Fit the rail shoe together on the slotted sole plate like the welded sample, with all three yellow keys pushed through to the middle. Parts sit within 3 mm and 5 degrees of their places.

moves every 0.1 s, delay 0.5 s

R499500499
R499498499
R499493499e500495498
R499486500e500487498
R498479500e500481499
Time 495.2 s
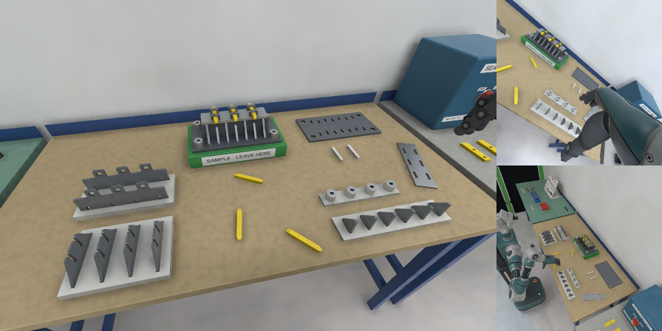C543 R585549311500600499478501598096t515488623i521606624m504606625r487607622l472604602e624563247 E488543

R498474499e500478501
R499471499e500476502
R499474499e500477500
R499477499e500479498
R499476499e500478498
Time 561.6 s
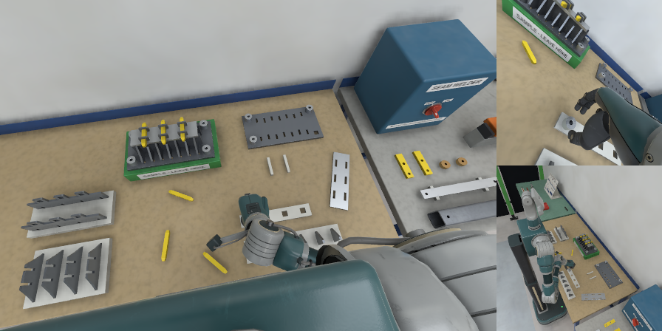C564 R499669293500600500482500598041t515519624i523575626m506575625r490540566l479539560e582624240 E490564

hold
hold
hold
R499500500t500505500i500494500m500495500
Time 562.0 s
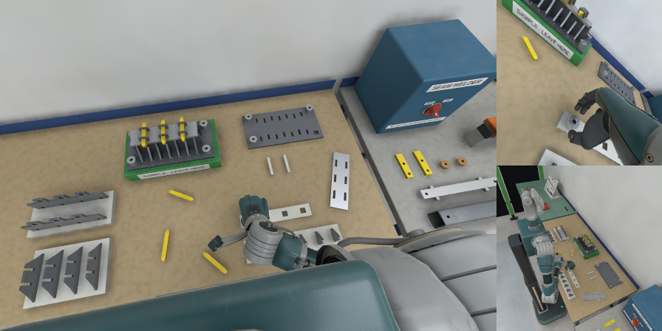C564 R499675293500600500482500598039t515520624i523573626m506574625r490540566l479539560e582624239 E490564

hold
Rt500505500i500493500m500495500
Rt500504500i500493500m500495500
Rt500504500i500493500m500495500
Rt500504500i500493499m500495500
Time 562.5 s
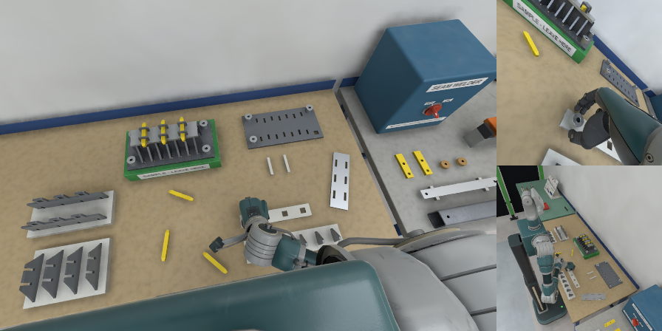C564 R499677293500600500482500598038t515520624i523573626m506573625r490540566l479539560e582624239 E490564

Rt500499500i500499499m500495500
Rm500495500
Rt501507499i499495499m500498499
Rt501515496i499491498m500496497r500500497l500500498
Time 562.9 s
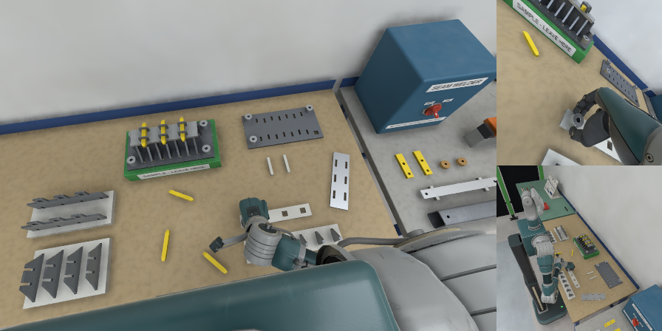C564 R499677293500600500482500598025t515526624i523565626m506566625r490540566l479539560e582624239 E490564

Rt501518496i499490498m500495497l501500497
Rr500500497
Rm500494498r500500497l501501497
Rt502515496r500500497
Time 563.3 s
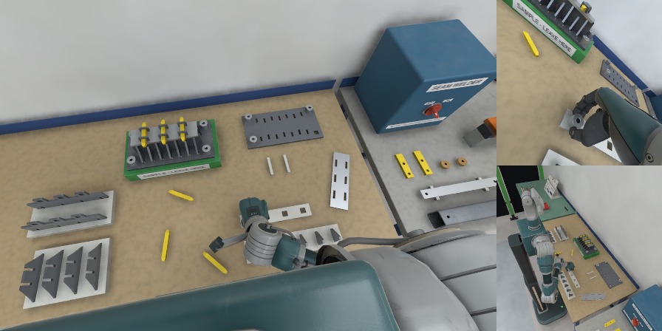C564 R499677293500600500482500598023t515525625i524563625m506562626r490540566l479539560e582624239 E490564

Rr500500497l500500498
Rr500500497l500500498
hold
R499499500r500501497l500501498
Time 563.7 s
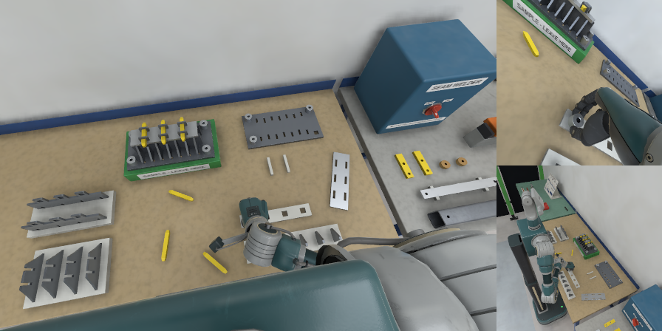C564 R499677293500600500482500598020t514528625i524562626m506563625r490540563l479539557e582624239 E490564

R499495500
R500489501
R503483505i498490497r499501499l500501499
R508481511
R516486522t503517495i498489496m499492497r499501499l500501499e516491518
